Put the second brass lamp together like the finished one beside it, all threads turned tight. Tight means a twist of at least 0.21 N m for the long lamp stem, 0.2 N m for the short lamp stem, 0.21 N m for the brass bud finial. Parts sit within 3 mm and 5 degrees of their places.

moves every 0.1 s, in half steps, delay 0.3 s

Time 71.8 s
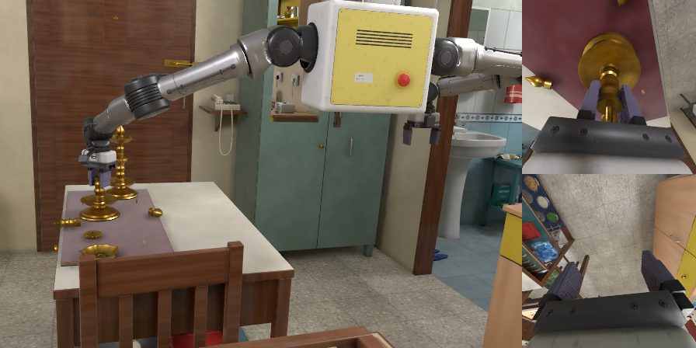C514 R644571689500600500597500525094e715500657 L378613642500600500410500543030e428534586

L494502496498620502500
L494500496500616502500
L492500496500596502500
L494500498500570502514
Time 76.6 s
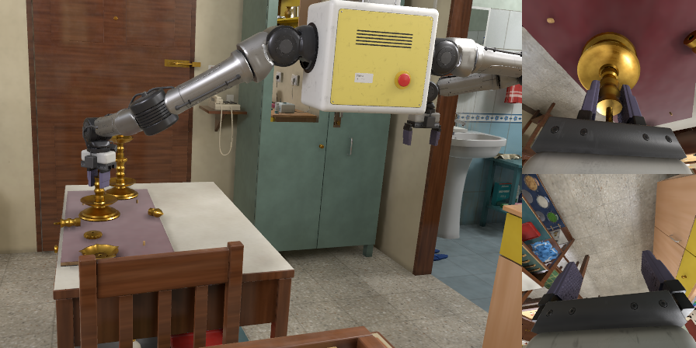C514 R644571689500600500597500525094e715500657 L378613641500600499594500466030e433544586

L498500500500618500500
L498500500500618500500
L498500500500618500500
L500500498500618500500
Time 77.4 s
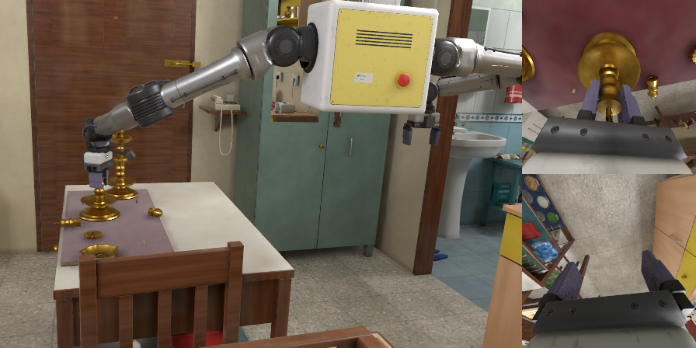C514 R644571689500600500597500525094e715500657 L378613642500600500477500403030e430539585

L498500496498620500500
L498500496498620500500
L498500494498618500500
L496500494498618500500
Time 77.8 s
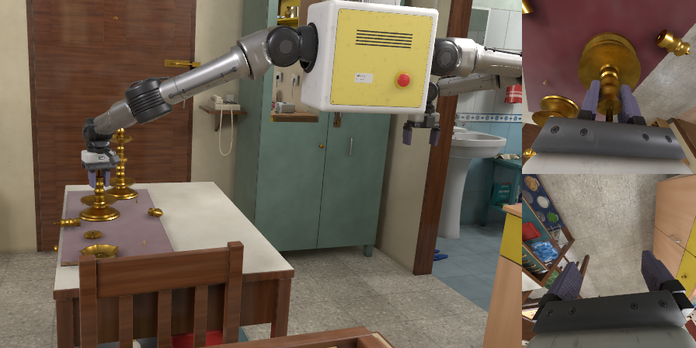C514 R644571689500600500597500525094e715500657 L378613642500600500412500452030e429537585

L496500494498618500500
L496500494498620500500
L496500494498620500500
L494500496500618500500
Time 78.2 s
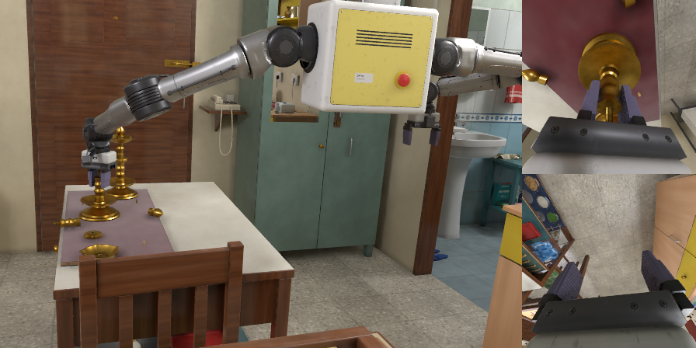C514 R644571689500600500597500525094e715500657 L378613642500600500406500533030e428535586

L494500496500618500500
L494500496500618502500
L494500496500616502500
L494500496500596502500
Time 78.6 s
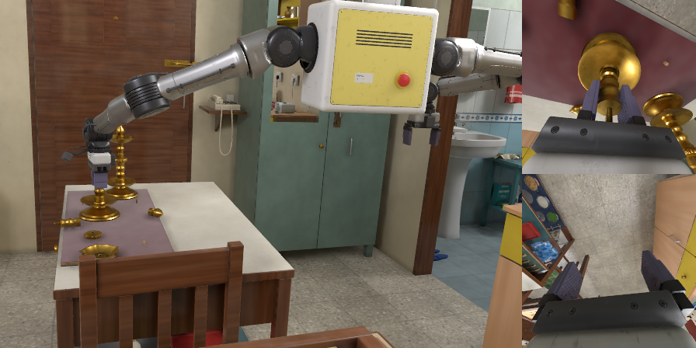C514 R644571689500600500597500525094e715500658 L378613642501600500461500592030e427534586

L494500498500570502515
L494500498500540502500
hold
L496500500500504500500
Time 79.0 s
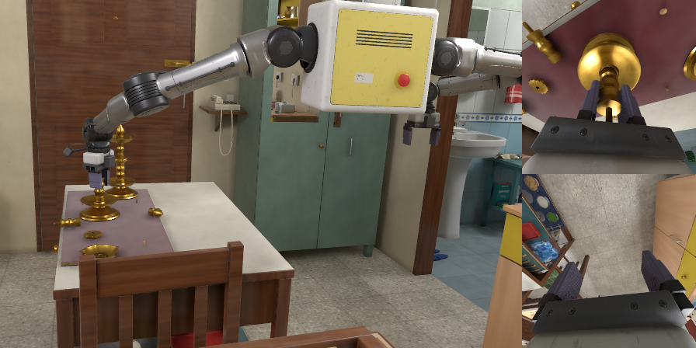C514 R644571689500600500597500525094e715500657 L378613642500600500533500594030e427533586

L502500500
hold
hold
hold
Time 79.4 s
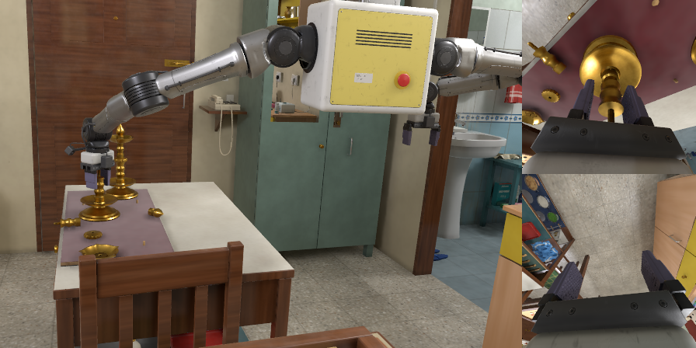C514 R644571689500600500597500525094e715500658 L377613641500600500545500589045e427533586

hold
L500500502500454500500
L500500500500406500500e500498500
L500500500500382500500
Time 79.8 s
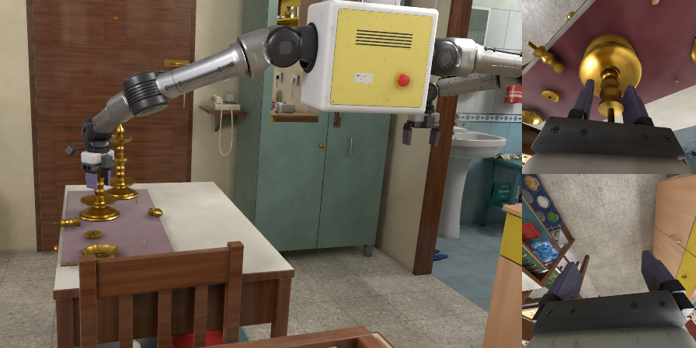C514 R644571689500600500597500525094e715500658 L378613641500600500545500590045e427533586

L500500500500382500500
L500500500500382500500
L500500500500382500500
L500500500500382500500
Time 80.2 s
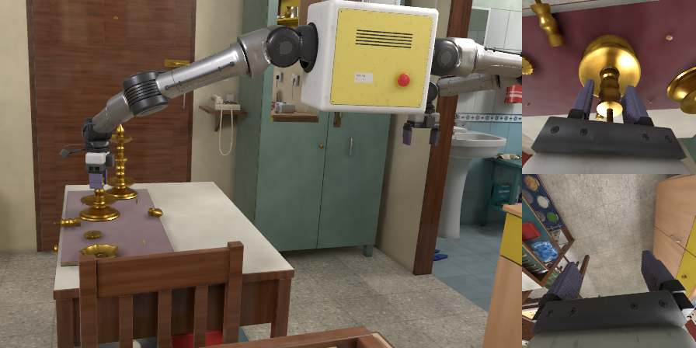C514 R644571689500600500597500525094e715500658 L378613641500600500484500599045e427532586

L500500500500380500500
L500500500500380500500
L500500500500382500500
L500500500500382500500
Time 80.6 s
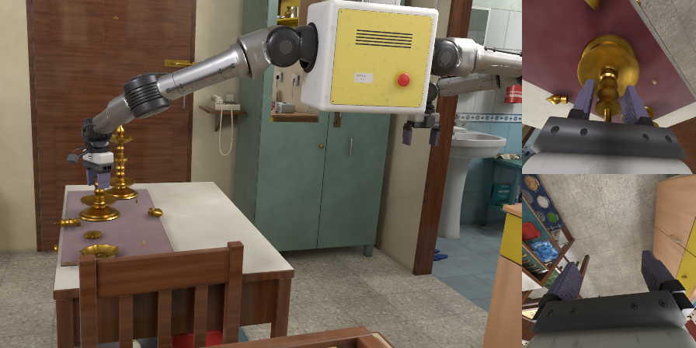C514 R644571689500600500597500525094e715500657 L378613642500600500416500555045e427534586

L500500500500382500500
L500500500500382500500
L500500500500382500500
L500502500500380500500
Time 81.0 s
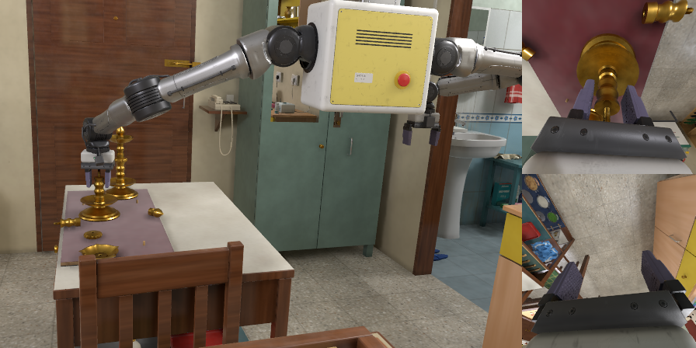C514 R644571689500600500597500525094e715500657 L378613642500600500403500474045e428536585

L500502500500380500500e502506502
L500500500500382500500
L500498500500382500500
L500500500500382500500
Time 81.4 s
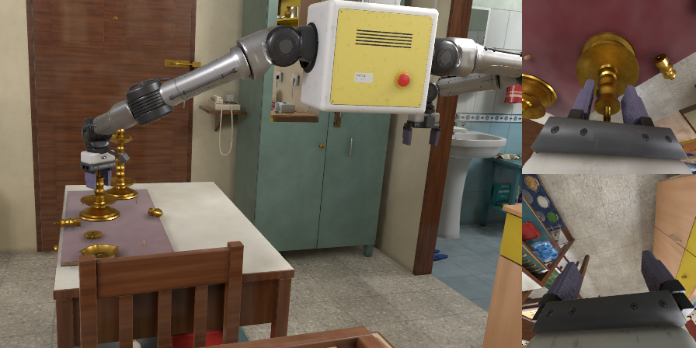C514 R644571689500600500597500525094e715500657 L378614641500600500454500411045e430538585

L502500500500382500500
L500500500500380500500
L500500500500384500500
L500500500500404500500
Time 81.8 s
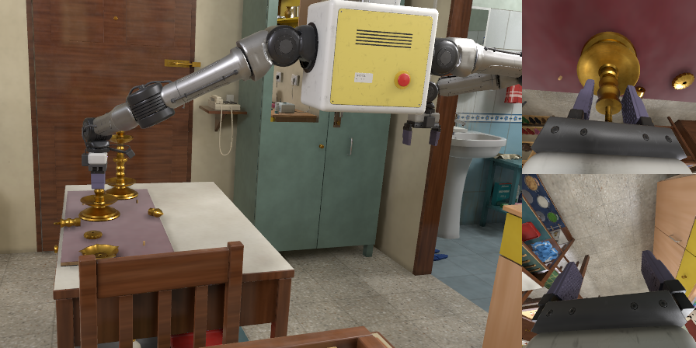C514 R644571689500600500597500525094e715500658 L378613641500600500535500406045e430540585

L500500500500430500481
L498500500500462502500
L500500500500484500500
hold
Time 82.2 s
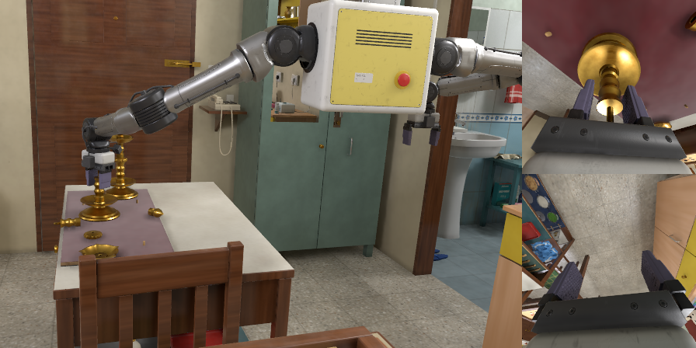C514 R644571689500600500597500525094e715500657 L378613641500600500589500454045e432543586

hold
hold
hold
hold
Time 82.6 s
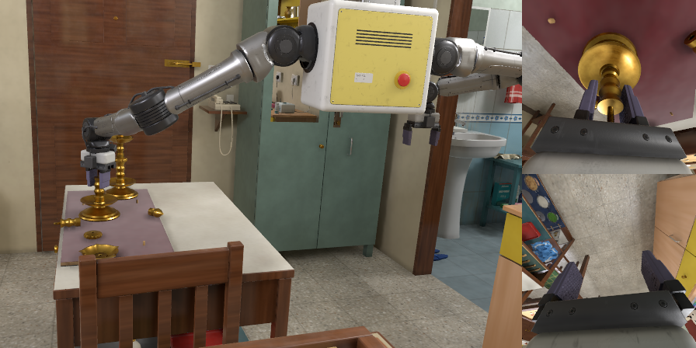C514 R644571689500600500597500525094e715500657 L378613641500600500594499465032e433544586

L498500500500500502494
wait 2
L498500500500546500500
L498500502500594500500
L498500500500618500500
L498500500500618500500
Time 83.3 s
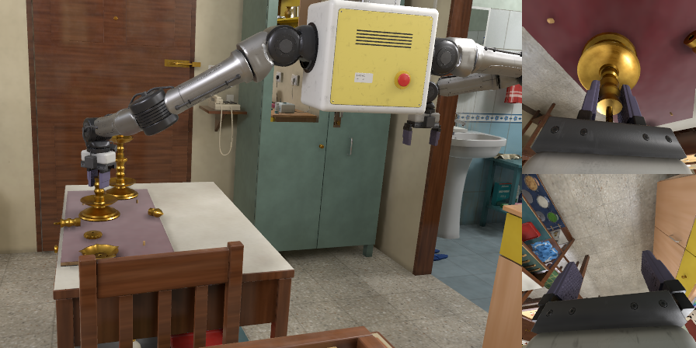C514 R644571689500600500597500525094e715500657 L378613641500600500594500465030e433544585

L500500500500618500500
L500500500500618500500
L500500498500618500500
L500500498500620500500
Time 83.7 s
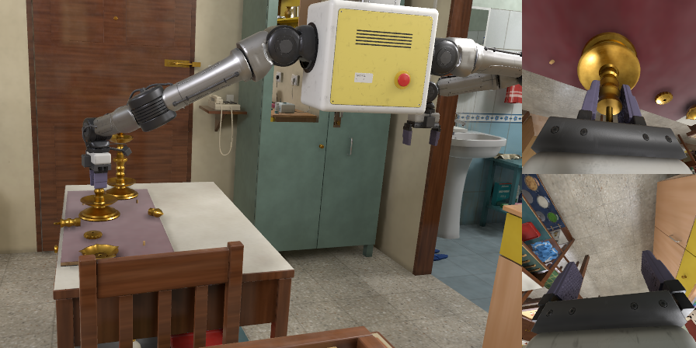C514 R644571689500600500597500525094e715500657 L378613642500600500547500412030e431541585

L500500498500620500500
L500500496500620500500
L500500496500618500500e492482500
L500500496500618500500
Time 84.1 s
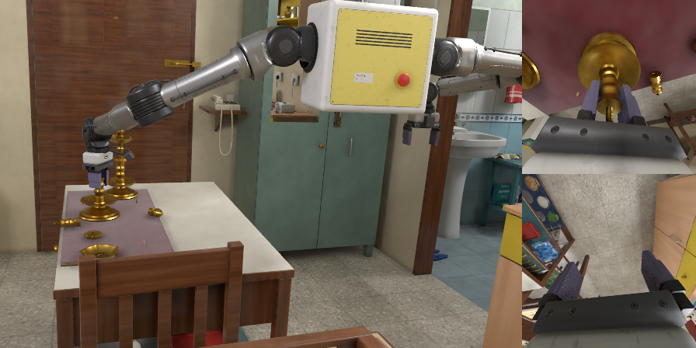C514 R644571689500600500597500525094e715500657 L378613642500600500467500406030e430539586

L498500494500618500500
L498500494500618500500
L496500494500618500500
L496500494500620500500
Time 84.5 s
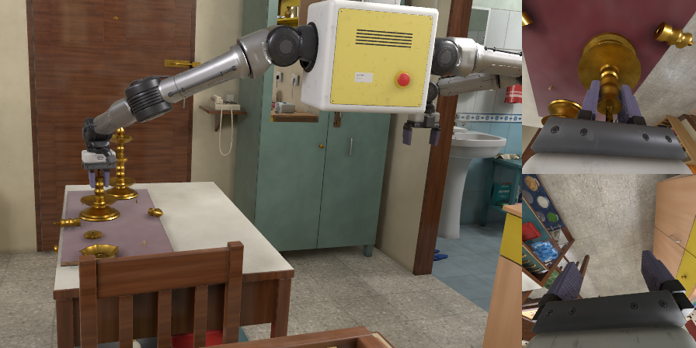C514 R644571689500600500597500525094e715500657 L378613642500600500408500462030e429536586

L496500494498620500500
L496500494498620500500
L494500496500618500500
L494500496500618500500
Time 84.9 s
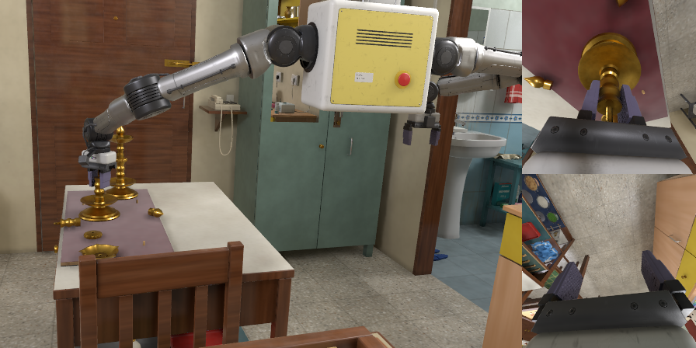C514 R644571689500600500597500525094e715500657 L378613642500600500410500543030e428534586

L494500496500618502500
L494500496500616502500
L494500496500596502500
L494500498500570502515
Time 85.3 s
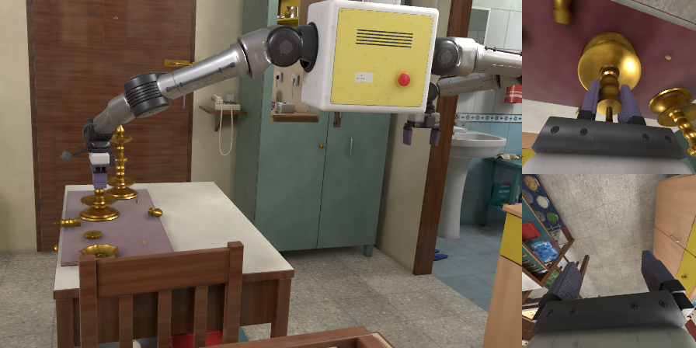C514 R644571689500600500597500525094e715500658 L378614642501600500471500596030e427533586

L494500498500540502500
hold
L494500498500504500500
hold
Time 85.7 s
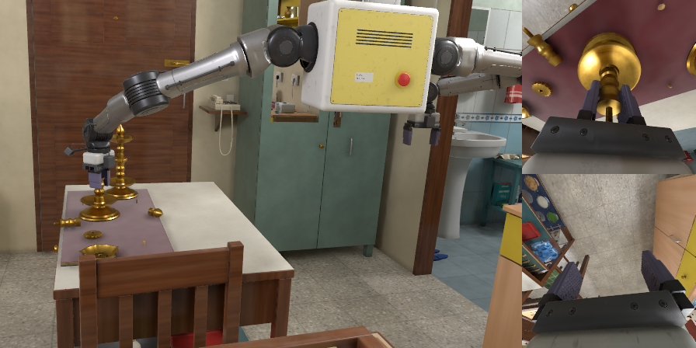C514 R644571689500600500597500525094e715500658 L378614642500600500537500593030e427532586

hold
hold
hold
hold
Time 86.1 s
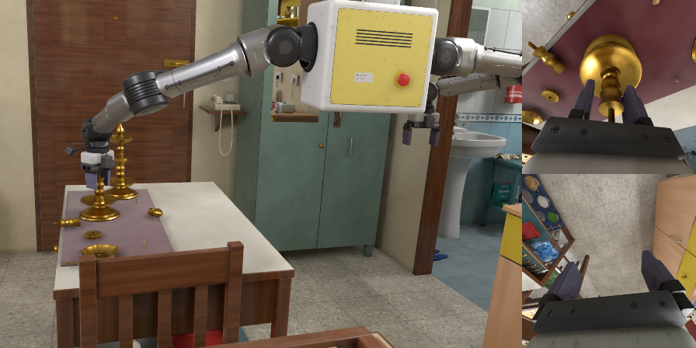C514 R644571689500600500597500525094e715500658 L377613641500600500545500589045e427532586

L500500500500454502500
L500500500500406502500
L500500500500382500500
L500500500500382500500
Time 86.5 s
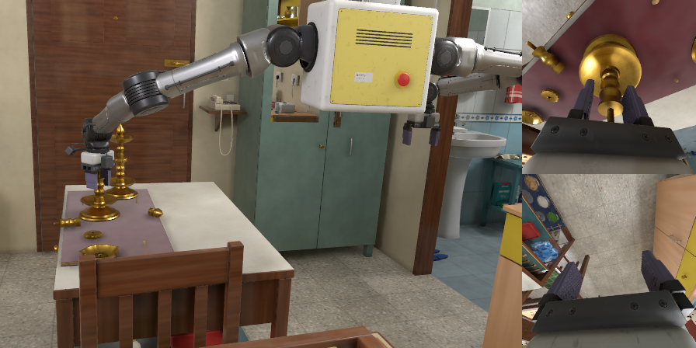C514 R644571689500600500597500525094e715500658 L378614641500600500544500590045e427532586

L500500500500382500500
L500502500500382500500
L500500500500380500500e500502500
L500500500500380500500
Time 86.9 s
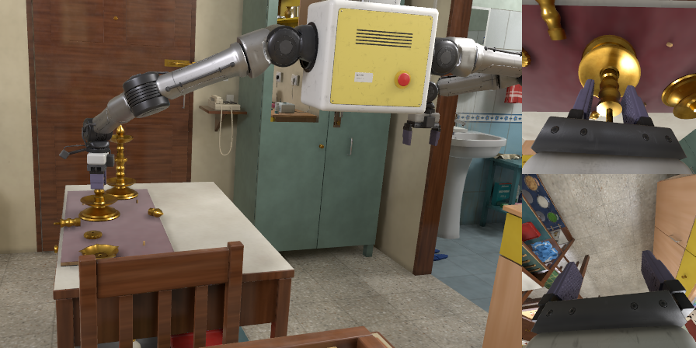C514 R644571689500600500597500525094e715500657 L378614641500600500474500597045e427533586

L500500500500382500500
L500500500500382500500
L502500500500382500500
L500500500500380500500
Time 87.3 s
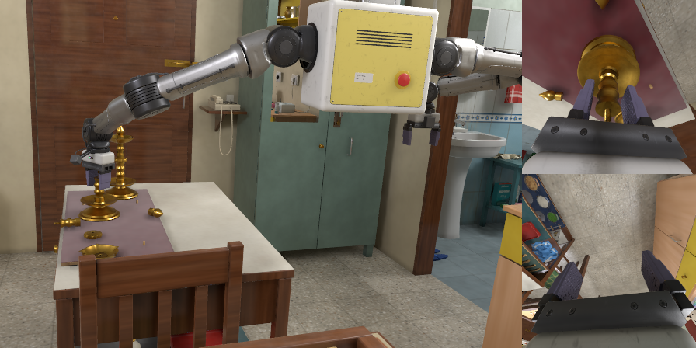C514 R644571689500600500597500525094e715500657 L378614642500600500411500545045e428534586

L500500500500380500500
L500500500500382500500
L500500500500382502500
L500502500500382502500
